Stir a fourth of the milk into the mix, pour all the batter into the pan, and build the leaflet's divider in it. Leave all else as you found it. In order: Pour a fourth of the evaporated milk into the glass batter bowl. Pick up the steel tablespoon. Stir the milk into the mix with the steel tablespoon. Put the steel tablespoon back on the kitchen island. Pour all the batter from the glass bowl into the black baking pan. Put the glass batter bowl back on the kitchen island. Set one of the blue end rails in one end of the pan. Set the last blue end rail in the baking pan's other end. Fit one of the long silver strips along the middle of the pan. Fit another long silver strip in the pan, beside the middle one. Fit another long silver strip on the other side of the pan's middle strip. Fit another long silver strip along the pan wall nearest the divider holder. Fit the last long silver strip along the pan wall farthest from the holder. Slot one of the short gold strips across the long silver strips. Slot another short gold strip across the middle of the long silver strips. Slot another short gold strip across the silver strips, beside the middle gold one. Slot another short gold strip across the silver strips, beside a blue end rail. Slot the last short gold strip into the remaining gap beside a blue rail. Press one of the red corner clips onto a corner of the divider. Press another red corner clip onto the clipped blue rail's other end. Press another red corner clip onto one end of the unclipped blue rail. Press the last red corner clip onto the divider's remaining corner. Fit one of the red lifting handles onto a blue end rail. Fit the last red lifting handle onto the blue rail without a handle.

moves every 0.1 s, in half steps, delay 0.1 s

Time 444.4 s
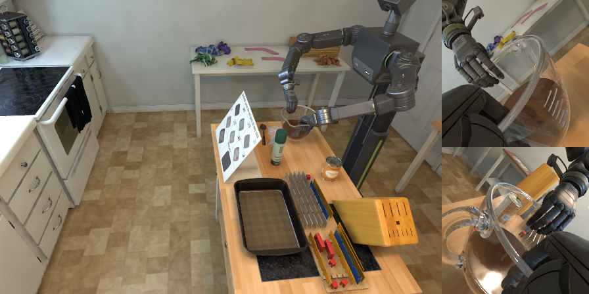C540 R605704579500599485522485404000t513536604i517547605m501549606r489552602l478554592e632640670 L614704535494599514520515403000t514467604i518456605m505455606r490452602l478448592e685630494

hold
Rm502487493l498499500
Lt507464476i497522488m499515491
Rm500486493l498498500
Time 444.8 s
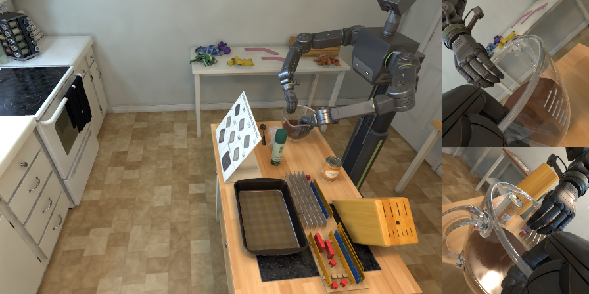C540 R605704579500599485522486403000t513536604i517547605m505548606r490552602l478554592e632640670 L615704535494599514520515403000t514467604i518456605m505455606r490452602l478448592e685630494

hold
Lm500514493l499503500
Rm497485491l498497500
hold
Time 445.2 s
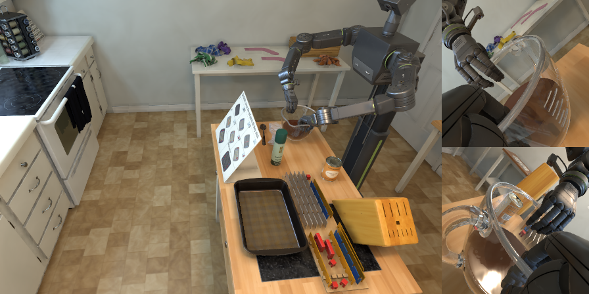C540 R605704579500599485522486403000t514536604i518547605m508548605r490552602l478554592e632640670 L615704535494599514520515403000t514467604i518456605m504455606r490452602l478448592e685630494

Lm499515491l499504499
Rm501488494l499496499
hold
hold
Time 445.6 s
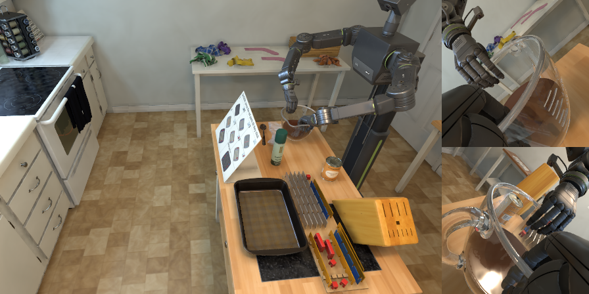C540 R605704579500599485522486404000t512536604i517547605m502548605r489551602l477554592e632640670 L614704535493599514520515403000t514468604i519456605m505455606r490452602l477449592e685630494

Rm500487493r501494498
hold
hold
hold
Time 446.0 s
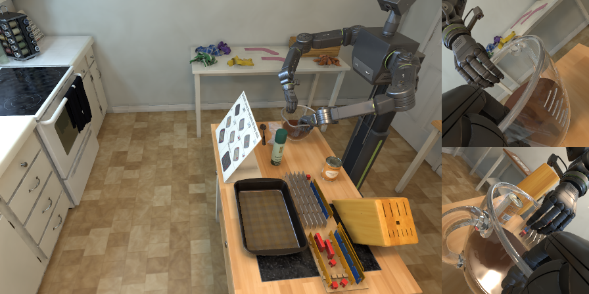C540 R605704579500599485522486404000t513536604i517547605m504548605r490551602l477554592e632640670 L615704535494599514520515403000t514468604i519456605m505455606r490452602l477449592e685630494

hold
hold
hold
hold
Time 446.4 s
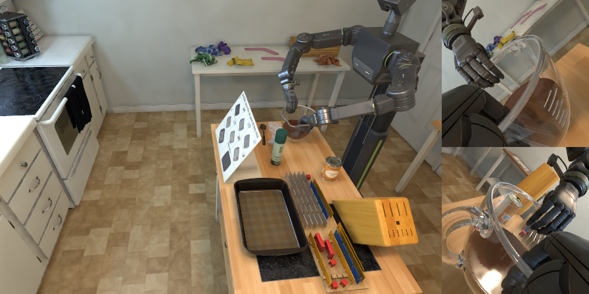C540 R605704579500599485522486404000t513536604i517547605m504548605r490551602l477553592e632640670 L615704535494599514520515403000t514468604i519456605m505455606r490452602l477449592e685630494

hold
hold
hold
hold
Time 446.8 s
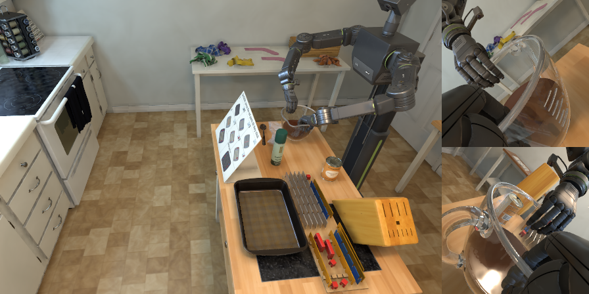C540 R605704579500599485522486404000t513536604i517547605m504548605r490551602l477553592e632640670 L615704535494599514520515403000t514468604i519456605m505455606r490452602l477449592e685630494

hold
hold
hold
hold
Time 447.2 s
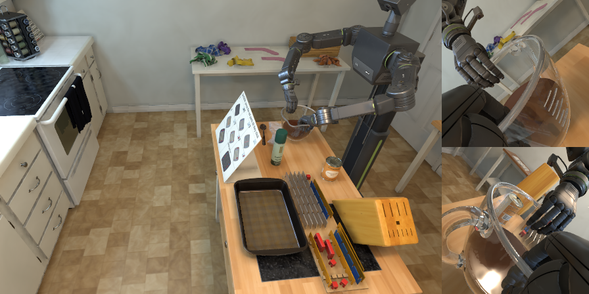C540 R605704579500599485522486404000t513536604i517547605m504548605r490551602l477553592e632640670 L615704535494599514520515403000t514468604i519456605m505455606r490452602l477449592e685630494

hold
hold
hold
hold
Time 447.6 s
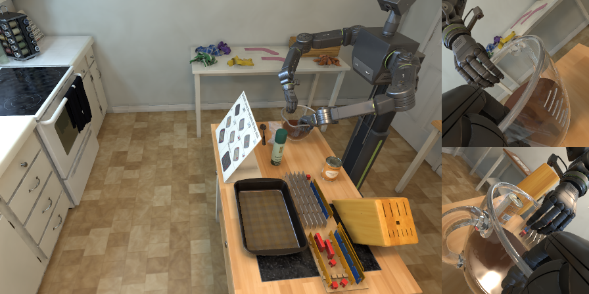C540 R605704579500599485522486404000t513536604i517547605m504548605r490551602l477553592e632640670 L615704535494599514520515403000t514468604i519456605m505455606r490452602l477449592e685630494

hold
hold
hold
hold
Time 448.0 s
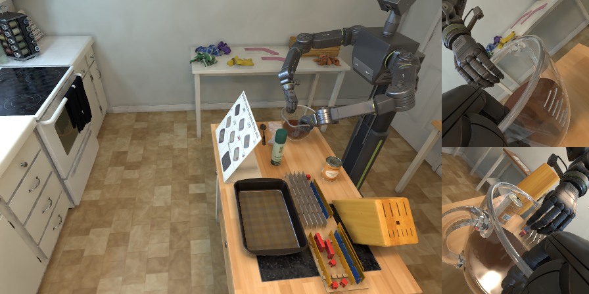C540 R605704579500599485522486404000t513536604i517547605m504548605r490551602l477553592e632640670 L615704535494599514520515403000t514468604i519456605m505455606r490452602l477449592e685630494

hold
hold
hold
Rt506536476
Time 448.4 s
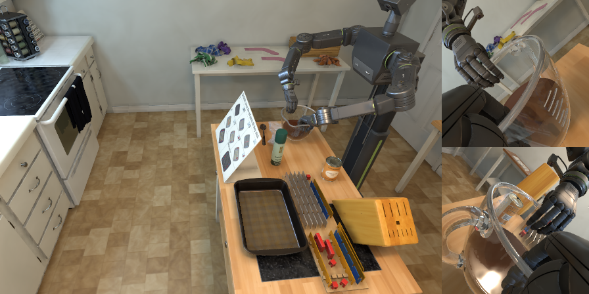C540 R605704579500599485522486404000t513536604i517547605m504548605r490551602l477553592e632640670 L615704535494599514520515403000t514468604i519456605m505455606r490452602l477449592e685630494

hold
hold
hold
hold
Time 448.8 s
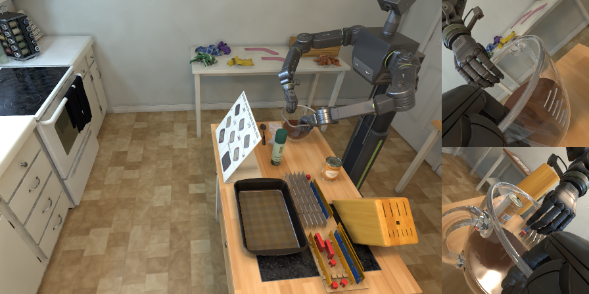C540 R605704579500599485522486404000t513536604i517547605m504548605r490551602l477553592e632640670 L615704535494599514520515403000t514468604i519456605m505455606r490452602l477449592e685630494

hold
hold
hold
R504456506 L503458503
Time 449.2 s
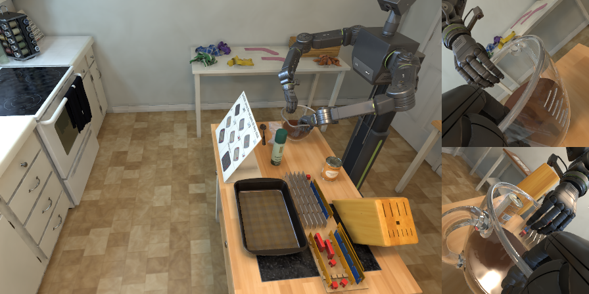C540 R605704579500599485522486404000t513536604i517547605m504548605r490551602l477553592e632640670 L615704535494599514520515403000t514468604i519456605m505455606r490452602l477449592e685630494

R502422510 L502424505i497521488r501505498l500504499
R503398523 L501400520500500500500
R505396541499504502500 L500396537
R506406565500506500500 L496406561500502500500
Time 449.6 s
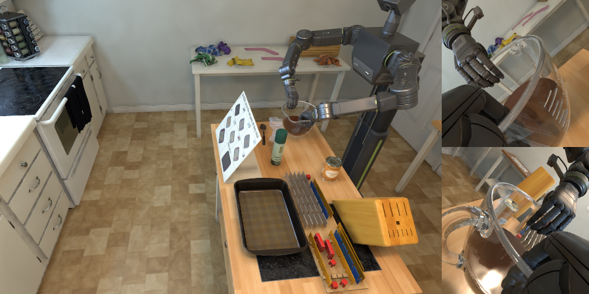C540 R605695580500599485522486404000t513536604i517547605m504548605r490551602l477553592e632634672 L614695536494599514520515403000t514468604i518456605m505455606r490452602l478449592e687626493

R504416584498508499500 L493416579500504500500
R503424597498510499500 L492424592500506500500e464460524
R502426600498510499500 L491426596500506500500
R504426599500508500500 L492426594500506500500
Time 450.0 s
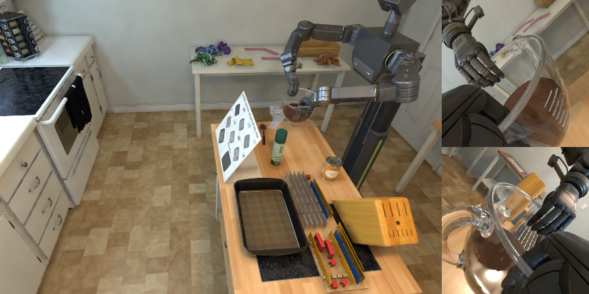C540 R605681592499599485519485403000t513536604i517547605m504548605r490551602l477553592e634625685 L613682548494599514517515402000t514468604i518456605m505455606r490452602l478449592e684620495

R505426597500508500500 L494428593500506500500
R505426597501508498500 L494428593500506500500
R505428597501510498500 L494428593502506501500
R504428599 L493426595502504501500
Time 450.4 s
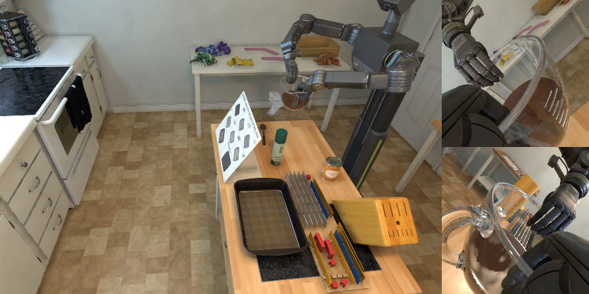C540 R605671608498599485514485402000t513536604i517547605m504548605r490551602l477553592e639619700 L611671564495599513512514402000t514468604i518456605m505455606r490452602l478449592e677613500

R504432595500508500500 L493430590502504501500
R505448567 L497448564
R504468536
L503484508
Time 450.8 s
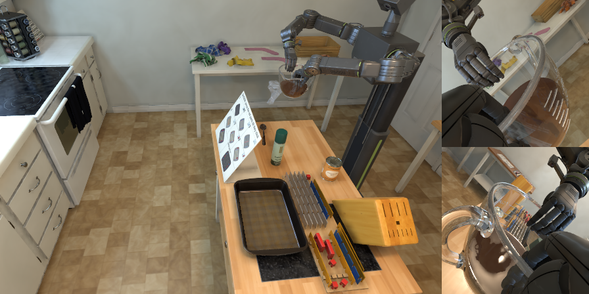C540 R605661623498599485511485402000t513536604i517547605m504548605r490551602l477553592e647616711 L609661579496599514508514401000t514468604i518456605m505455606r490452602l478449592e671608507

hold
R505490498500502500500
hold
hold
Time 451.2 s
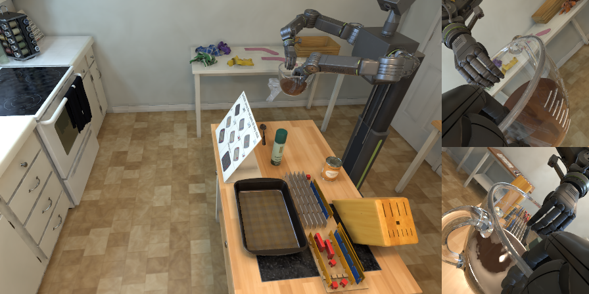C540 R605660624498599485510486402000t513536604i517547605m504548605r490551602l477553592e648616712 L609660580495599514508515401000t514468604i518456605m505455606r490452602l478449592e671607508

hold
hold
hold
Rt506535477i499480490r500493497l500496499 L503492497500498500500
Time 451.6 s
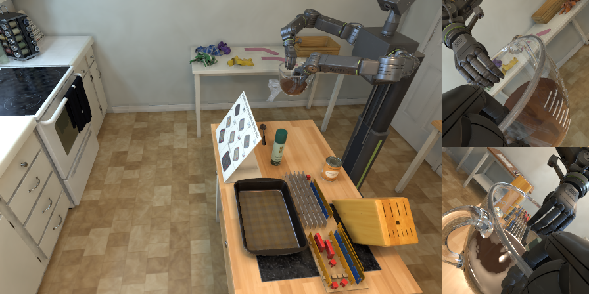C540 R605660625498599485510485402000t513536604i517547605m504548605r490551602l477553592e648616712 L609660580495599514508515401000t514468604i518456605m505455606r490452602l478449592e671607508

hold
hold
hold
Lt507464477m500515491l498504499
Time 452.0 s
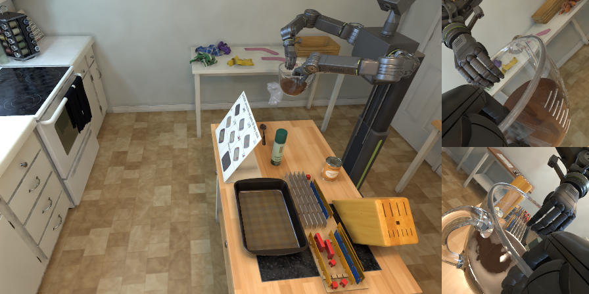C540 R605660625498599485510486402000t513536604i517547605m504548605r489551602l478553591e648616712 L609660580496599514508515401000t514468604i518456605m505455606r490452602l478449592e670607508

hold
hold
Lt508464477i497520489m501512493r500504499
hold
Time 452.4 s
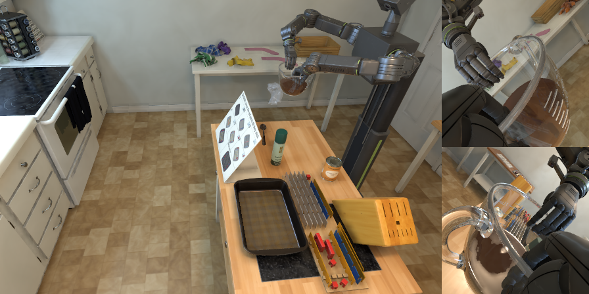C540 R605660625498599485510485402000t513536604i517547605m504548605r489551602l478553591e648616712 L609660580496599514508515401000t513468604i518457605m503455606r490452602l477449592e670607508

Ri499479489l499497500
hold
Li497519490m501513492r500505498
Ri498480490l499496499
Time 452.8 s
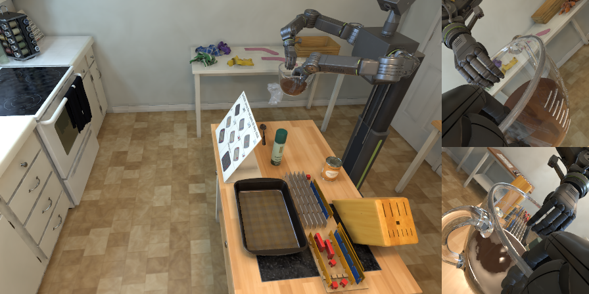C540 R605660625498599485510485402000t513536604i518547605m504548605r489551602l477553592e648616712 L609660580496599514508515401000t514468604i519456605m504455606r490452602l477449592e670607508

hold
Li497520489m503510495
Rt505535477i497481491
hold
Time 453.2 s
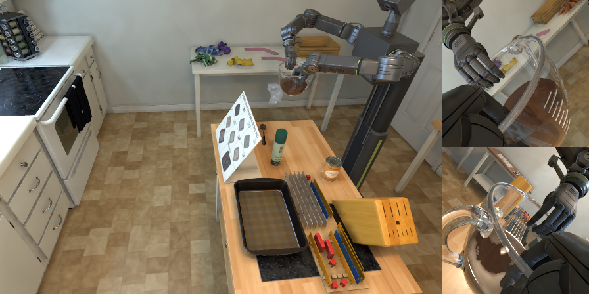C540 R605660625498599485510485402000t514535604i519547605m504548605r489551601l478553592e648616712 L609660580496599514507515401000t513468604i518456605m501454606r489452602l477449592e670607508

Lm502512493r501506498
hold
hold
Lt507464477i497519490 B500496503
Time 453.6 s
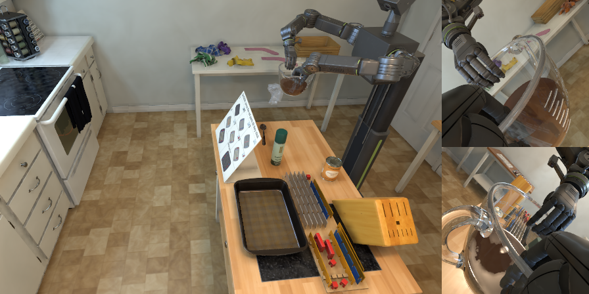C540 R605660625498599485510485402000t514535604i519547606m504548605r489551602l478553592e648616712 L609660580496599514508515401000t514468604i519456605m502455606r490452602l477449592e670607508

B500488509
B500479515
Li497520489 B500470521
B500462526
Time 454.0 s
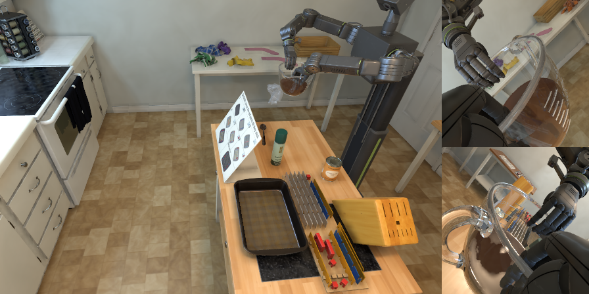C540 R605660625498599486513486402000t514535604i519547606m504548605r489551601l478553592e645616715 L609660580495599515510515402000t513468604i518456605m502455606r490452602l477449592e672607511

B500456531
B501450535
B501445539
B501441542
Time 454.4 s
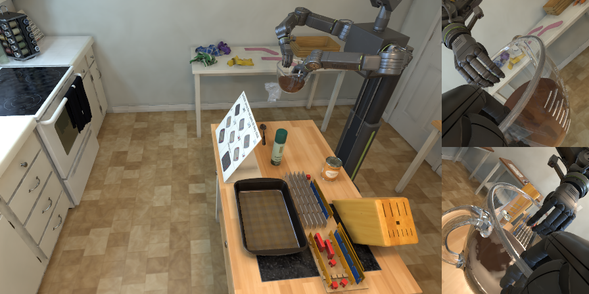C540 R601660633500599485521486403000t514535604i519547606m504548605r489551601l478553592e633616725 L610660589494599514519515403000t513468604i519456605m502455606r490452602l477449592e679607525

R502492504 B501439544
B502437545
B502437545
B501438544
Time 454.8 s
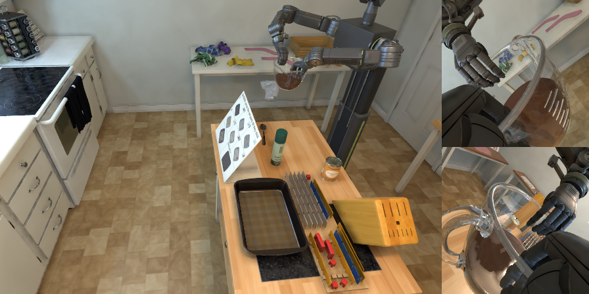C540 R595660641501599485534486407000t514535604i519547606m504548605r489551601l478553592e615616736 L610660599492599513531515406000t513468604i519456605m502455606r490452602l477449592e686608544

B501441542
B501445540
B501449537
B501455532
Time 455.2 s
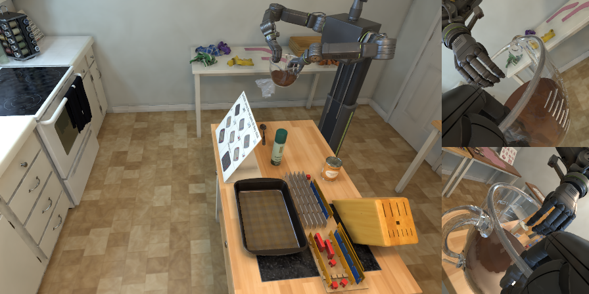C540 R588660649504599485545485412000t514535604i519547606m504548605r489551601l478553592e595616746 L607660609491599511543514411000t513468604i519456605m502455606r490452602l477449592e691608564

B500462527
Lm502513493l497504499 B500470522
B500478516
B500486510
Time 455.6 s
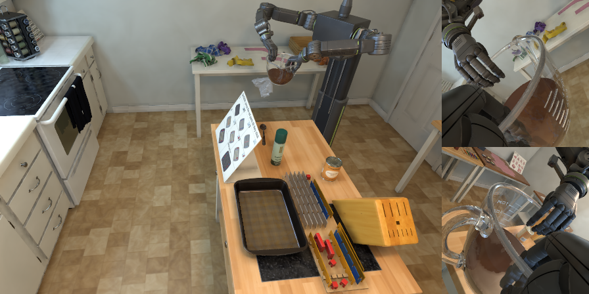C540 R582660653505599486553485416000t514535604i519547606m504548605r489551601l478553592e582616750 L605660615490599511551514415000t514468604i519456605m503455606r490452602l477449592e693608577

Li497519490m498515491
Lt506464477m497516490l498505499 B502498500
B506496500
Li497520489m501513493r500506497 B510492501
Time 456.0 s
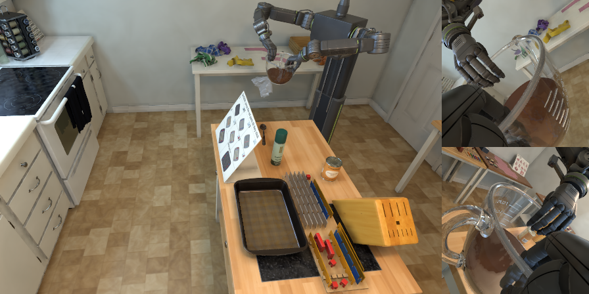C540 R582660654505599486554485417000t514535604i519547606m504548605r489551601l478553592e579616751 L605660616489599510552514416000t513468604i518456605m504455606r490452602l477449592e693608580

B514489501
Lm502512493 B518486501
Ri497480490m500488494l500496499 Li497519490m503511494 B522484501
B526481502
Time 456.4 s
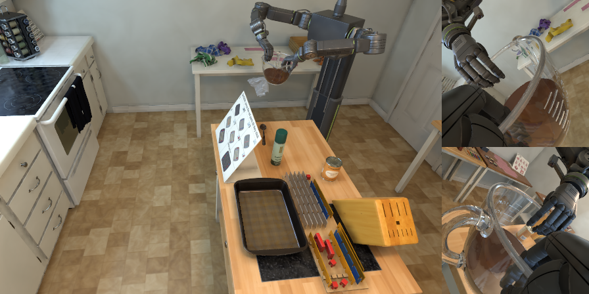C540 R575660653505599486554486417000t514536604i519547606m504548605r489551601l478553592e571616751 L599660616489599511552515416000t513468604i519457605m500455606r489453602l476450592e686608581

B529478503
B533475503
Rt505534478i498479489m499487493l500497499 B536473502
B539471503
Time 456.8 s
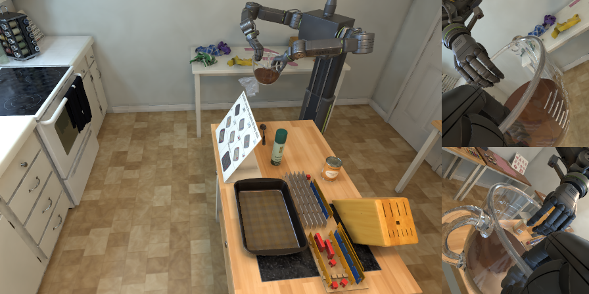C540 R560660653505599486555486418000t514536604i518547605m505548605r489551602l478553592e556616750 L584660615489599511553515416000t513468604i518457605m500455606r489453602l476449592e671608581

B541468503
Ri498480490m501490495l499498500 B544466503
B547465504
B549463504
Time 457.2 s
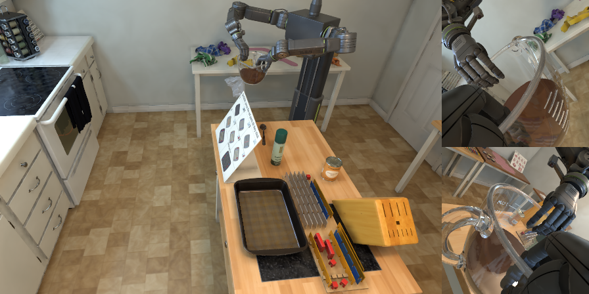C540 R538660653505599486556486418000t513535604i518547605m502548605r489551601l478553591e533616750 L562660615489599511553515417000t513468604i518457605m500455606r489453602l476450592e650608581

Ri499479489m501489495 Li497520489m504512493r501505498l498505499 B550462504
B552461504
B553459504
B554458504
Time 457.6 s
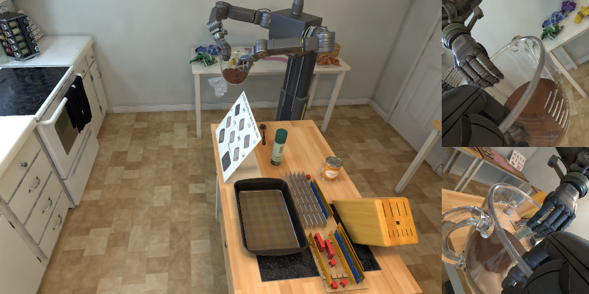C540 R511660651505599486557485419000t513536604i517547605m503548606r489551601l477553592e505616748 L536660614489599510554515417000t513468604i518457605m502455606r489453602l476450592e624608581

B555458504
B556458504
B556458504
B555458504
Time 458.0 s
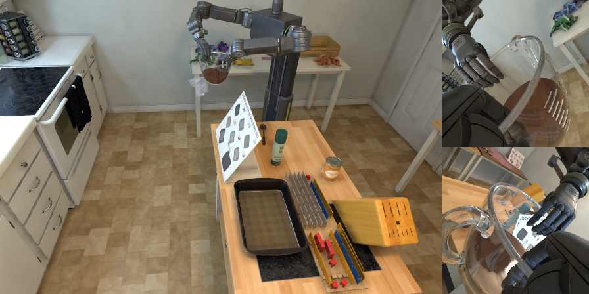C540 R481660650506599486558485420000t513536604i517547605m503548606r489551601l477553592e475616747 L507660613489599510555514418000t513468604i518457605m502455606r489453602l476450592e596607581

B555459505
B554459505
B553460504
B552461504
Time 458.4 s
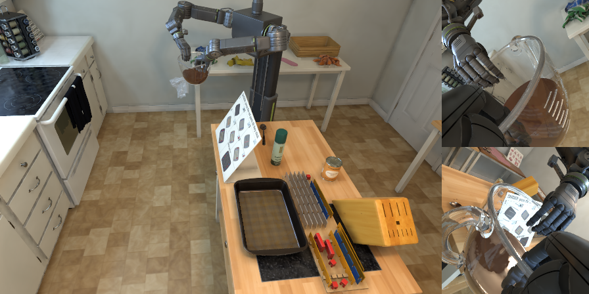C540 R452660648506599486559485420000t513536604i517547605m503548606r489551601l477553592e444616745 L478660611489599510556514419000t513468604i518457605m502455606r489453602l476450592e568607581

B550462504
Rt505534478m501488494l499497499 B548463503
B546465503
B544467503
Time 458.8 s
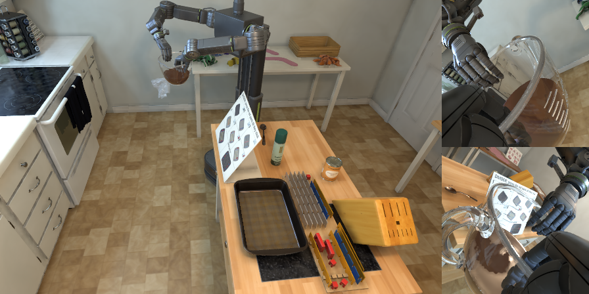C540 R425660646506599486560485421000t513536604i517547605m503548606r489551601l477553592e417616743 L452660610489599510557514419000t513468604i518457605m502455606r489453602l476450592e542607580

B541469503
Lt506464477m502513493l499506499 B538471503
B534474503
B531476503
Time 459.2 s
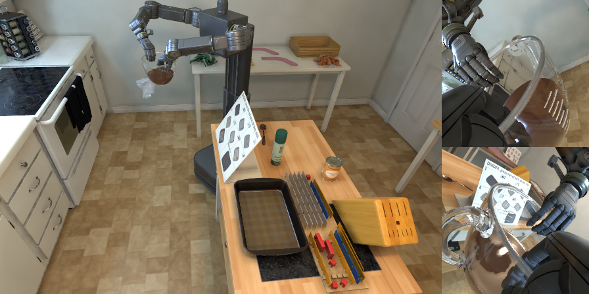C540 R403660644506599486560485422000t513536604i517547605m504548605r489551601l477553591e394616741 L430660608489599510558514420000t513468604i518457605m503455606r489453602l476450592e521607579

B528479502
B525481502
B521484502
B517487501
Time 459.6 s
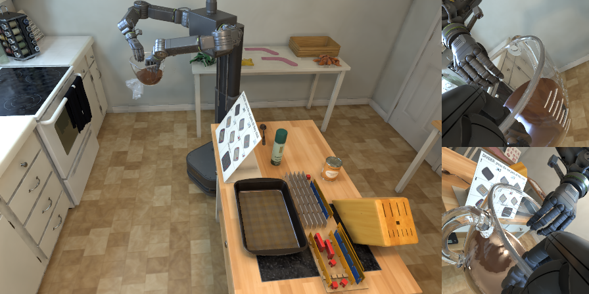C540 R388660643506599486561485422000t513536604i517547605m504548606r489551601l477553591e378616739 L415660607489599509559514420000t513468604i518457605m506456605r489453602l477450592e506607578

B513490501
B509493501
B505497501
hold
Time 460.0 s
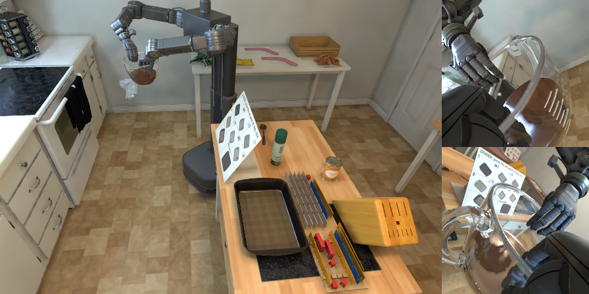C540 R381660642506599486561485422000t513536604i517547605m504548606r489551601l477553591e370616739 L408660606489599509559514421000t513468604i518457605m506456605r489453602l477450592e499607578

B502499501
B505499504
Li497519489l499507498 B508498507
B510498509
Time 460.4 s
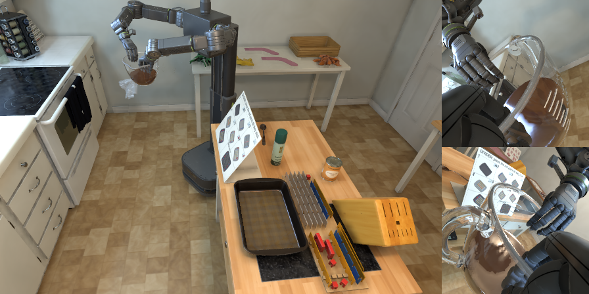C540 R381659641506599486562486423000t513536604i517547605m504548606r489551601l477553591e369616737 L408660605488599509559514421000t513468604i518457605m506456605r489453602l477450592e498607578

B513497511
B516496513
B519496515
B522496518
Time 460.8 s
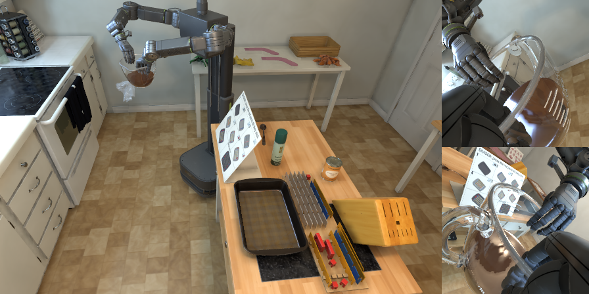C540 R377660634507599487564485425000t513536604i517547605m504548606r489551601l477553591e363616730 L406660600488599509562514423000t513468604i518457605m506456605r489453602l477450592e497608575

B524495520
Rt504534479m500487493 B526494522
B529494524
B532494526
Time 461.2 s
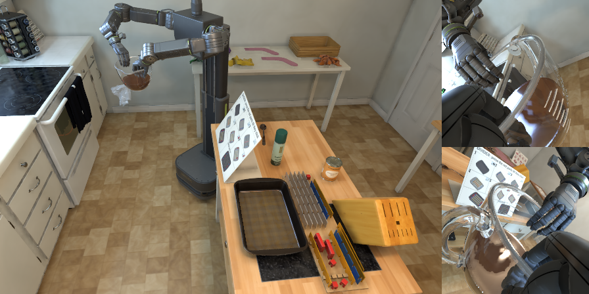C540 R373660622507599487568485429000t513536604i517547605m503548605r489551601l477553591e352616717 L403660590488599508566514427000t513468604i518457605m506456605r489453602l477450592e495607571

Rm502490495l499497500 B534493528
B536493529
Lt506464477i497518490l500507498 B538492531
Rt505534478m501489494l499496499 B540492533
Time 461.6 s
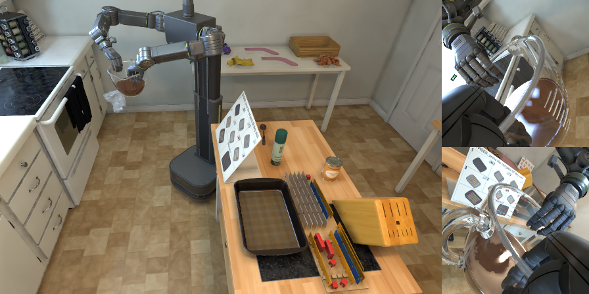C540 R367660605509599488574485435000t512535604i517547605m503548605r489551601l476553592e339616698 L400660575487599507572514432000t514468604i518457605m506456605r489453602l477450592e493607564

B542492535
B544492536
B546491538
B548490539
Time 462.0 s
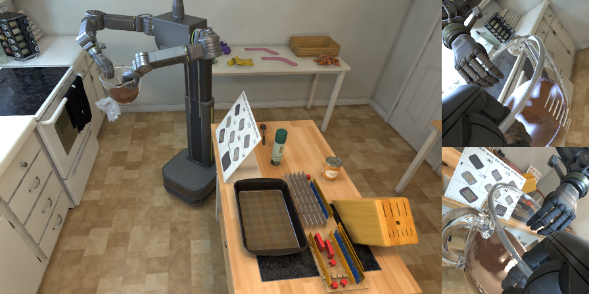C540 R362660584510599489581485443000t512535604i517547605m502548605r489551601l476553592e324616673 L397660557486599506579514440000t514468604i518457605m506456605r489453602l478450592e492607555

B549490540
B550491541
B552491543
B553490544
